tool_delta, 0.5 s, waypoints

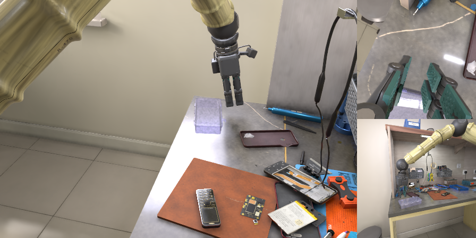R 170 500 927, 21 98 -2, -6 0 -100, 29. Camera 563, 0 53 85, 100 0 0

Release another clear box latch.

R501492516500472500500
